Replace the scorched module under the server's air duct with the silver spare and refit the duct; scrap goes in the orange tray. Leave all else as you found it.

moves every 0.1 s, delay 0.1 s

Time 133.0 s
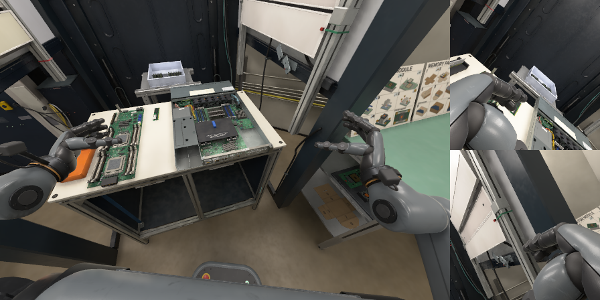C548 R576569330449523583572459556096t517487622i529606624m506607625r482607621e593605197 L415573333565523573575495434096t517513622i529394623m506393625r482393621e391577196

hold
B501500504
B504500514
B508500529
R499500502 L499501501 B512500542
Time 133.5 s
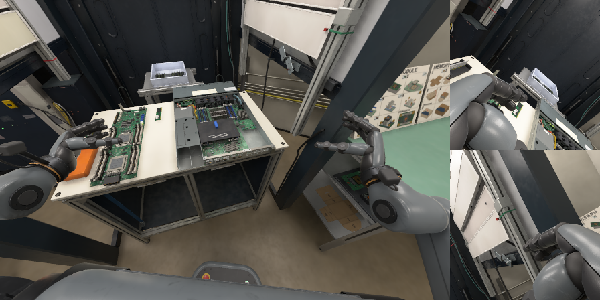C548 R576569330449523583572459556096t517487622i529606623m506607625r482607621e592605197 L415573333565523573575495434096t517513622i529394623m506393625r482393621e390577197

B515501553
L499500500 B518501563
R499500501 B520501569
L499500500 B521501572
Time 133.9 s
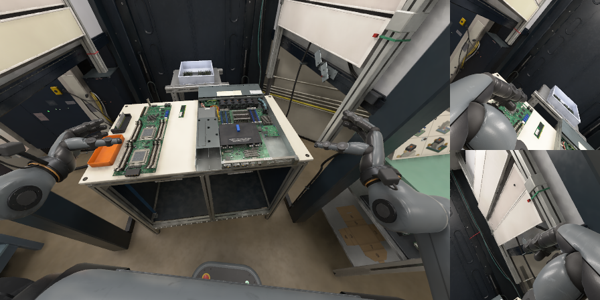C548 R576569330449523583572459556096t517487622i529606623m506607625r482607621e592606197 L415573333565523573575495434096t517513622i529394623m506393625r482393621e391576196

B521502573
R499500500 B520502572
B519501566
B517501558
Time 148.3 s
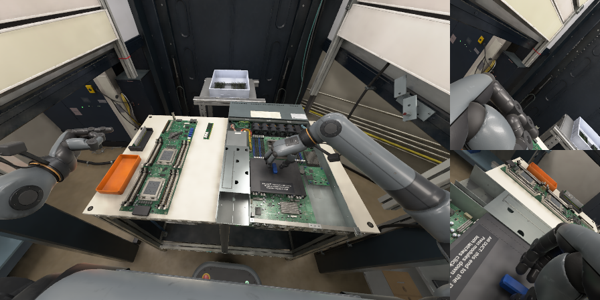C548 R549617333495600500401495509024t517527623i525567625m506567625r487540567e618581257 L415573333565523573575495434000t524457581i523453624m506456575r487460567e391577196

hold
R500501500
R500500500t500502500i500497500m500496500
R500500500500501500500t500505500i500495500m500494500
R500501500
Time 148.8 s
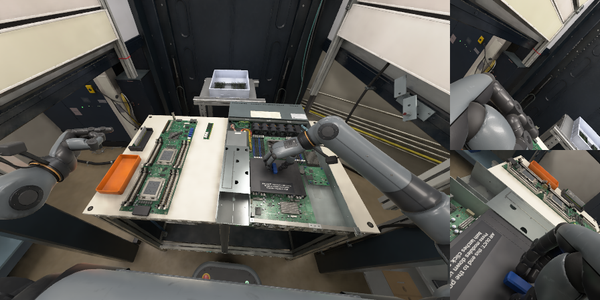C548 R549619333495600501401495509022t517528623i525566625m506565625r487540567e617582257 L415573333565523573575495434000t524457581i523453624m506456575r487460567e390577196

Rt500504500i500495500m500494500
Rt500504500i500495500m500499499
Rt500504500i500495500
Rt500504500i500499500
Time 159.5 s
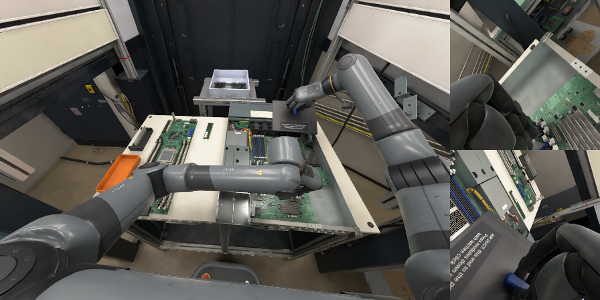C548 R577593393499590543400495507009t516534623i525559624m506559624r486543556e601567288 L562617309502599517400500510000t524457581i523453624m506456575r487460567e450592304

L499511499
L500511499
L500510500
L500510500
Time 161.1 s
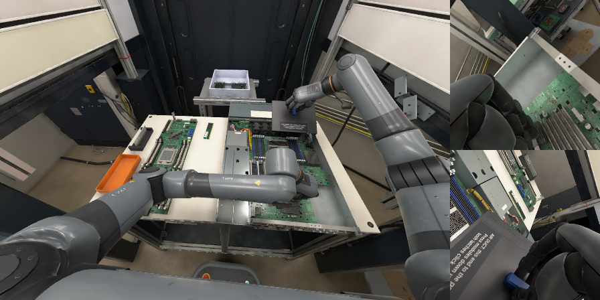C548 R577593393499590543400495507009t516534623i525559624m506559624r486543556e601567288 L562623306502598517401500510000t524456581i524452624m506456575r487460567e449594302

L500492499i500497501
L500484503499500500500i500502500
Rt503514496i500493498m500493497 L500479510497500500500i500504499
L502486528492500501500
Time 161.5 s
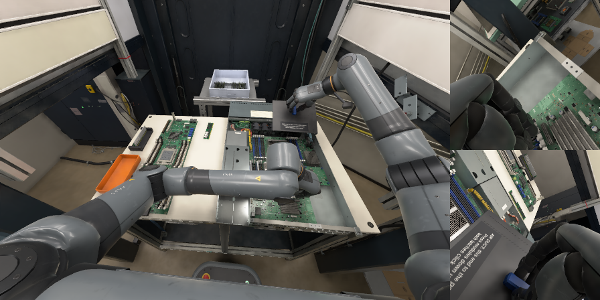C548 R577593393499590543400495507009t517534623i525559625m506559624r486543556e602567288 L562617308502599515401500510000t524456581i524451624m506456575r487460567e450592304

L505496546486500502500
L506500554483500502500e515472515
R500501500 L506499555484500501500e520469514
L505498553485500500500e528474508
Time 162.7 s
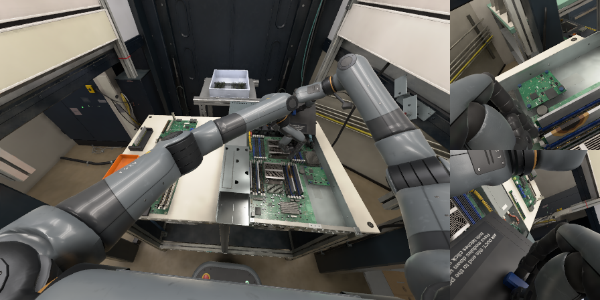C548 R577593393499590543400495507009t517534623i525560625m506559624r486543556e602567288 L566616346497597475401500510000t523456581i524452624m506456575r487460567e473568310

hold
L499507501
L499515501499500500500
L499516501
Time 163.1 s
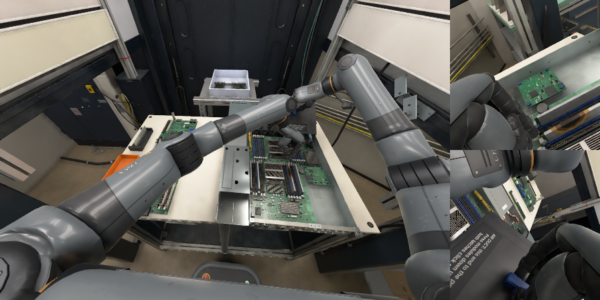C548 R577593393499590543400495507009t517534623i525560625m506559624r486543556e602567288 L566619347497597474401500510000t523456581i524452624m506456575r487460567e474569309

L500513500
L500512500
L500512499
L499512500e503498500
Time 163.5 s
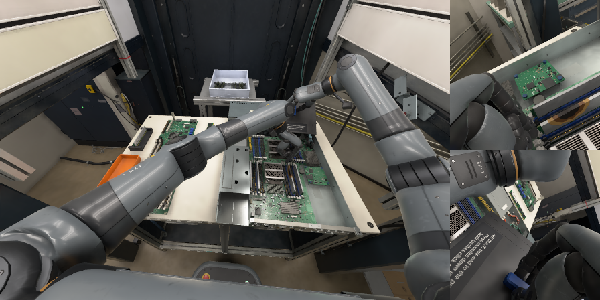C548 R577593393499590543400495507009t517534623i525559625m506559624r486543556e602567288 L566624347498596474401501510000t523456581i523454623m506456575r487460567e476570308

L499516501e504497499
L499519502i500498501e506500497
L498521502e506502497
R501502503 L497521503i500495502e505502497
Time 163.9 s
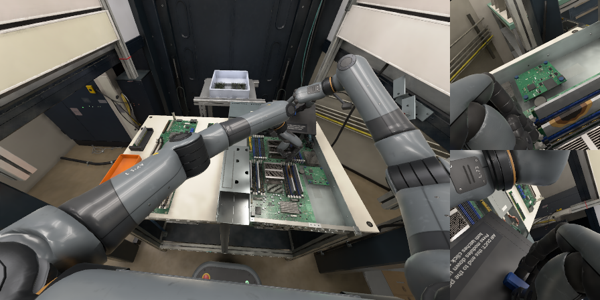C548 R577593393499590543400495507009t517534623i525559625m506559624r486543556e602568289 L567624349499597474401502510000t523457581i523457622m506456575r487460567e479567309

L496521503e505503498
L496519502i501493502e503503499
R500501503 L496518503i501492503e501502499
L496515503e499503501
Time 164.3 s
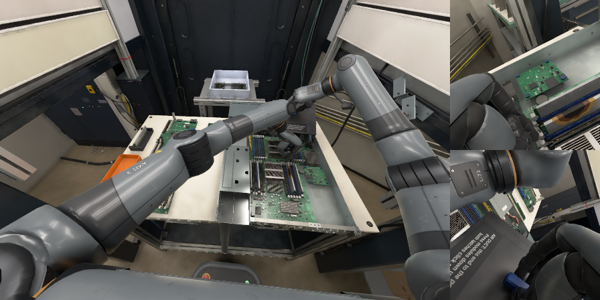C548 R577593393499590543400495507009t517534623i525559625m506559624r486543556e602568289 L567624349498596473401501510000t523458581i523456623m506456575r487460567e482564308

L497512503e497502501
R502501502 L498509502i501493503e498501502
L499506502i501493502e498499501
L499502502e499497502
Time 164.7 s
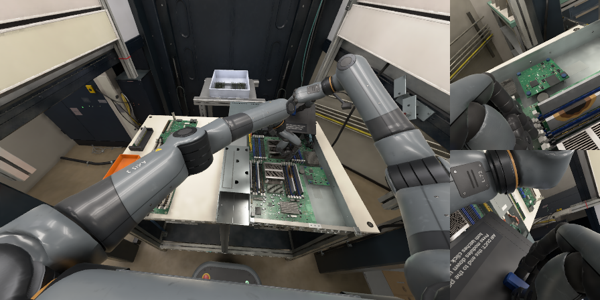C548 R577593393499590543400495507009t517534623i525559625m506559624r486543556e602567289 L566624350498596473401500510000t523456581i523453623m506456575r487460567e481563308

L499496501i500495502e495496503
L500486499503501500500i500495502e484494508
L500477497505500499500i500502500e475490514
L499478491510500498500i500505499e462492516
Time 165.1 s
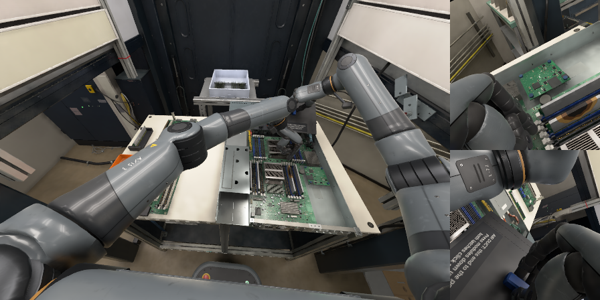C548 R577593393499590543400495507009t517534623i525559625m506559624r486543556e601567288 L566619349498597477401500511000t524456581i524448625m506456575r487460567e474560311

L498483486514500496500e456496515
L498487483516500495500i500503499e459496511
L499488483516500496500
L500491485512500497500
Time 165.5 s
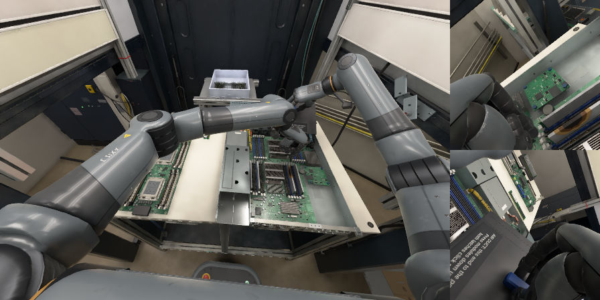C548 R577593393499590543400495507009t517534623i525559625m506559624r486543556e602567288 L566612344504600501401504511000t523456581i524452624m506456575r487460567e457557316

L501494490508500497500
L501497495
hold
hold
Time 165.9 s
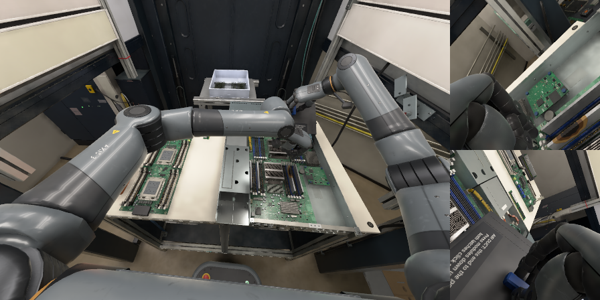C548 R577593393499590543400495507009t517534623i525559625m506559624r486543556e601567288 L566611341506599508401505511000t523456581i524452624m506456575r487460567e454556317

hold
hold
Lt500499505i501493502m500500503
Lt498506525i502477505m500496520
Lt495528541i504457503m500474541
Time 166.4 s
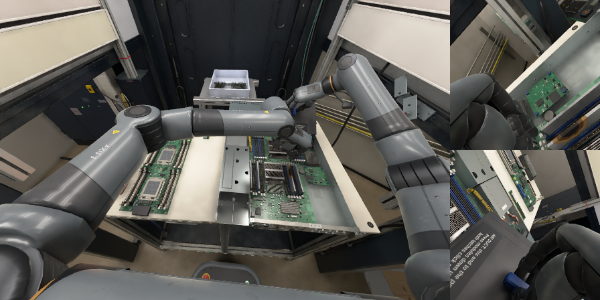C548 R577593393499590543400495507009t517534623i525559625m506559624r486543556e601567288 L566611341506600508401505511000t523456588i524446626m506457581r487460567e454556317

Lt494552535i505450498m500450544
Lt496548518m500443528
Lt498532501i502480495m500464508
Lm500481500
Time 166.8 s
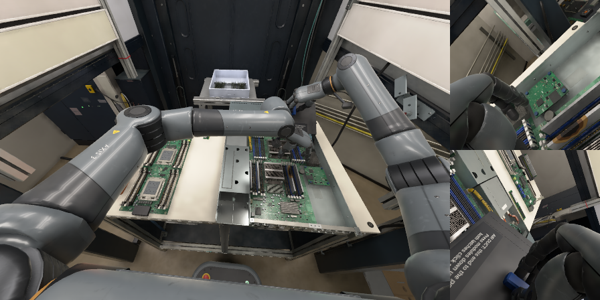C548 R577593393499590543400495507009t517534623i525559625m506559624r486543556e601567288 L566611341506600507401505511092t517507623i529397625m506400625r487460567e454556317

Lt500506498
hold
hold
hold
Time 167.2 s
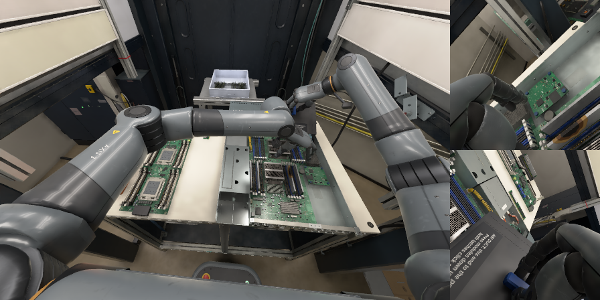C548 R577593393499590543400495507009t517534623i525559625m506559624r486543556e601567288 L566611341506600508401505511096t517513622i529397624m506393625r487460567e454556317

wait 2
L499500495504500500500t500489502i500502500m500504500
L498500489507500499500t500483502i499508500m500509500
L498500486508500498500t500482502i499510500m500512500
L498501485508500497500t500486500i499509499m500512500
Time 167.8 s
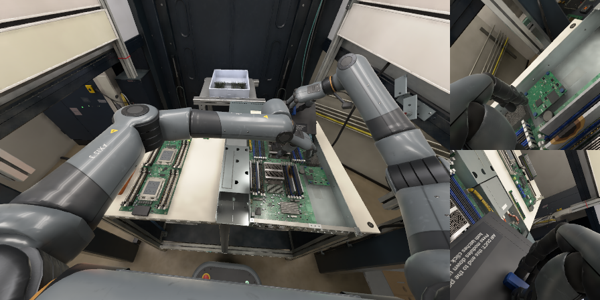C548 R577593393499590543400495507009t517534623i525559625m506559624r486543556e601567288 L566611339507599514401506511083t517501623i528403626m506400625r487460567e451555317

L498501486508500497500t500487500i499508499m500512500e489500500
L499501485508501498500t500485500i499511500m500512500e492499500
L499502486508501498500t500484500i499512500m500512500e494503500
L499502486507500498500t500488500i499512500m500512500e493508499
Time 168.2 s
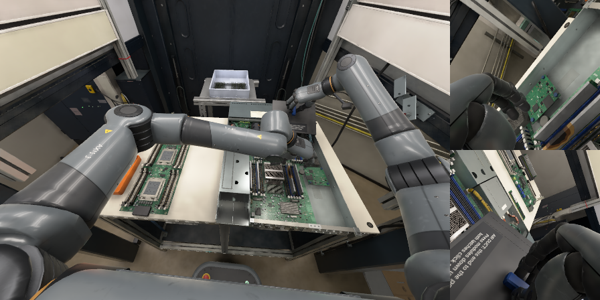C548 R577594393499590543400495507009t517534623i525559625m506559624r486543556e601568288 L565611333511596526401508513052t517484624i527416625m506415625r487460567e447556317

L498503488506500499500t500491500i499512500m500512500e495508499
L499503490504500499500t500492500i499512500m500512500
L499504492503500499500t500493500i499512500m500512500
L499504493502500499500t500498500i499506500m500508500
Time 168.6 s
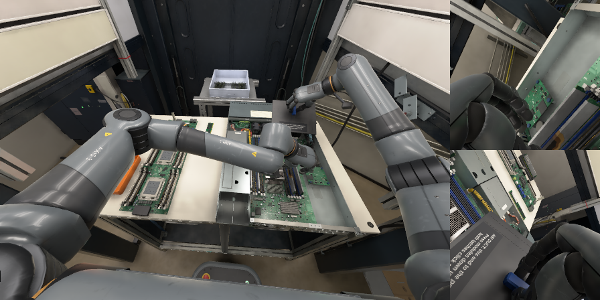C548 R577593393499590543400495507009t517534623i525559625m506559624r486543556e601567288 L565612328514593534401509513025t517472624i526431625m506430625r487460567e445559317

L499504494t500497500i499506500m500506500
L499504495501500500500t500497499i500502499m500502499
L500505495t501488496i499507498m500505497r500500498
L500505496t499500500i500501500m500502500r500500499
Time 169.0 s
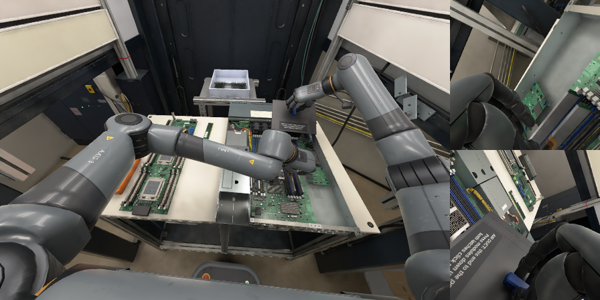C548 R577593393499590543400495507009t517534623i525559625m506559624r486543556e601567288 L564614326514592536401510514014t517467623i525438624m506437624r487460567e445561317

Lr500500501
Lr500500501
hold
hold
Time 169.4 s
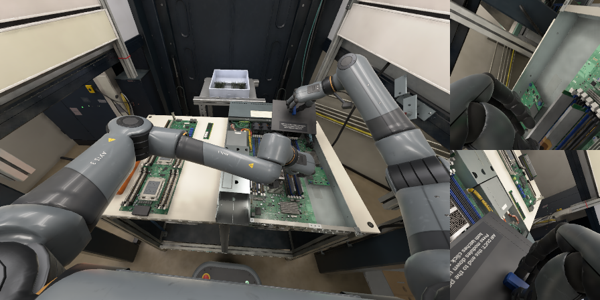C548 R577593393499590543400495507009t517534623i525559625m506559624r486543556e601567288 L564615325514592536401510514013t516468624i525439625m506439625r487460567e445562316

L500507500
L499514500501500500500
L499514499
L499511499
L500509500
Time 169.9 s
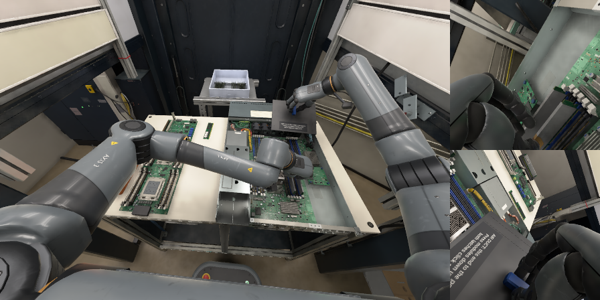C548 R577593393499590543400495507009t517534623i525559625m506559624r486543556e601567288 L564620325514592537401510514013t516468624i525439625m506439625r487460567e445566316

L500508500
L499505500
hold
hold
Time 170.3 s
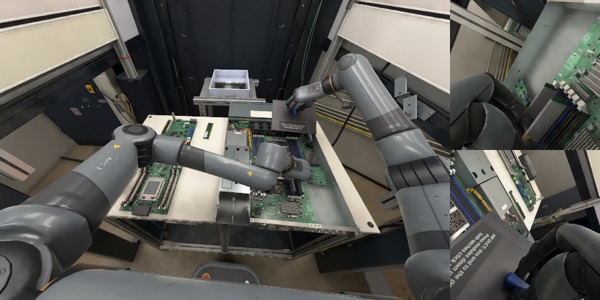C548 R577593393499590543400495507009t517534623i525559625m506559624r486543556e601567288 L564623325514592537401509514013t516468624i525439625m506439625r487460567e445567315

Lt500496500i500503500m500503500
Lt500494500i500505500m500505500
Li500505500m500505500
Lt500495500i499506500m500506500
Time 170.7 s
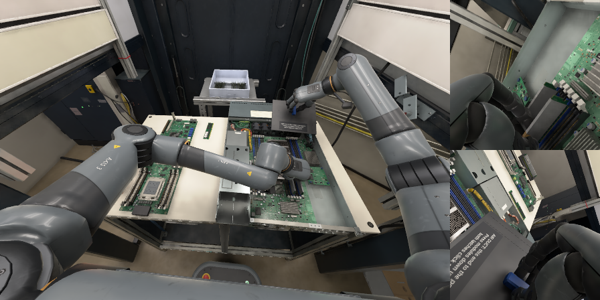C548 R577593393499590543400495507009t517534623i525559625m506559624r486543556e601567288 L564623325514592537401509514004t516463624i524443625m506443625r487460567e445567315

Lt500495500i499506500m500506500
Lt500499500i500502500m500501500
L500500500t502489496i500504498m500504497r500500499
Lt503480491i499508495m500508494r500500497
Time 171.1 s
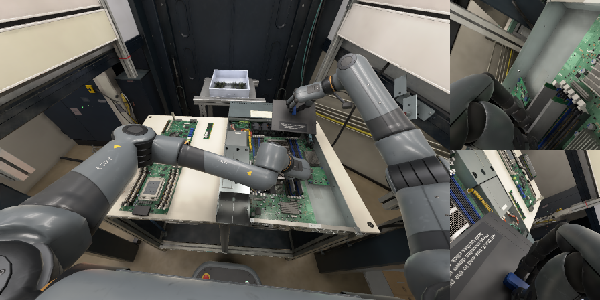C548 R577593393499590543400495507009t517534623i525559625m506559624r486543556e601567288 L564623325514592537401509514000t516462624i524445625m506445625r487460567e445567315

Lt504474488i499512494m500512493
Lr500500497
Li499512495r500500497
Lr500500497
Lr500500497
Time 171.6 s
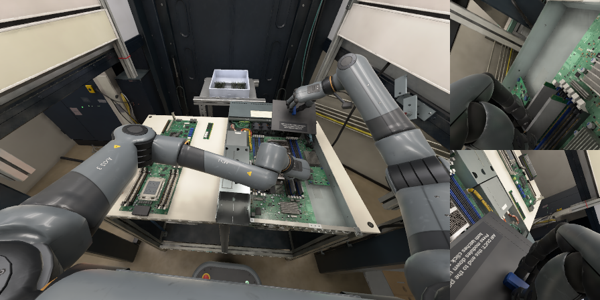C548 R577593393499590543400495507009t517534623i525559625m506559624r486543556e601567288 L564623325514592537401509514000t516460623i524446624m506446624r487460562e445567315

hold
L500497499r500500497
Rt500514496i500492497m500494498 L500493499
L500490500
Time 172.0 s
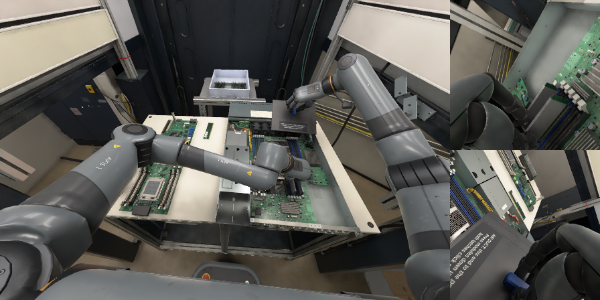C548 R577593393499590543400495507009t517534623i525559625m506559624r486543556e601567288 L564621325514592537401510514000t516460623i524445624m506447624r487460558e445567315

L500487500i499513495r500499499
L500479500
L499471500
L492464500m500510495r500499499e491473504
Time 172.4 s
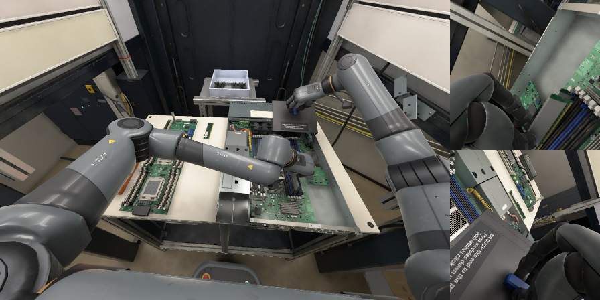C548 R577593393499590543400495507009t516533623i525559624m506559624r486543556e601567288 L564612325514592537401510514000t516460623i524445625m506447624r487459557e444561317

L482462503500500501500
L468474507500500502500
L454490510500500503500
L448498511500500503500
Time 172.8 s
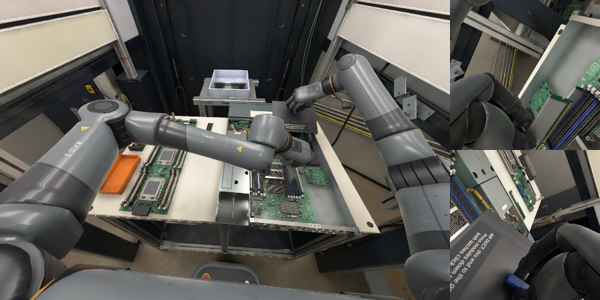C548 R577594393499590543400495507009t516533623i525559624m506559624r486543556e601567288 L551602328512592537401507514000t516459623i524445625m506447624r487458557e431551316

L447501511500499503500
L448501511500499504500e456484484
L448501511500500504500e459481480
L448501511500500504500e460481477
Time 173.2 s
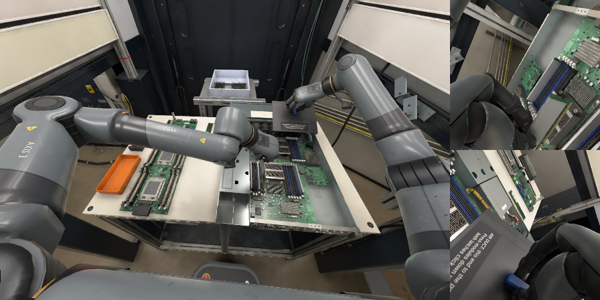C548 R577593393499590543400495507009t516533623i525559624m506559624r486543556e601567288 L528601333508592538401503513000t516459623i524445625m506447624r487458557e412545309

L448501511500499504500
L447500510500499504500
L447501508500500504500
L448501507500500504500
